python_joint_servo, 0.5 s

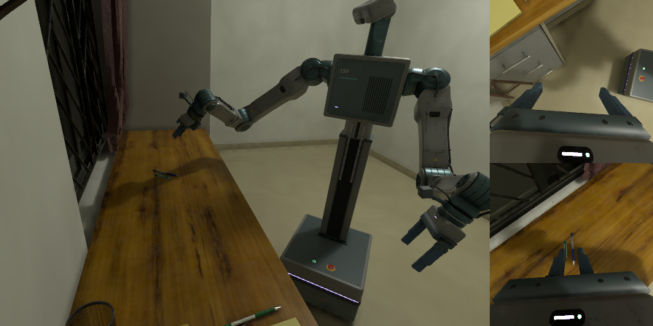R joints 23 46 96 5 -108 -110, 550 -655 957, 9 -64 -77, -99 -14 0, 23. L joints 41 10 74 34 -104 103, 720 251 872, 16 -40 -90, -98 -16 -11, 110. Torso joints 723. Camera 1425 105 1338, -82 -40 -40, -47 88 6
right.servo_j([0.402, 0.797, 1.674, 0.089, -1.889, -1.926])
right.gripper.move(0.023)
left.servo_j([0.707, 0.181, 1.290, 0.588, -1.817, 1.802])
left.gripper.move(0.110)
torso.move(0.723)

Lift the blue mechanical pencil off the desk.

right.servo_j([0.400, 0.796, 1.674, 0.087, -1.886, -1.925])
left.servo_j([0.708, 0.180, 1.286, 0.586, -1.814, 1.800])
torso.move(0.671)
